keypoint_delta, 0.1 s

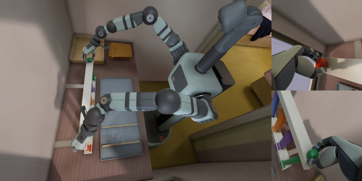R -187 671 618, 0 100 0, -84 0 -55, 24, tips 12 20 105, 20 57 105, 5 57 105, -8 35 48. L -129 670 95, 1 100 -1, 58 0 81, 24, tips 14 -21 104, 20 -58 105, 5 -57 105, -8 -35 48. Base. Camera 1727, 16 84 51, 98 -19 0

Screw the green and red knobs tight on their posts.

R500500500493500480509501523t502515496i500492498m500492498r500500500 L501500499499499478498499525t499481494i499510498m500509497r500499499 B500500500
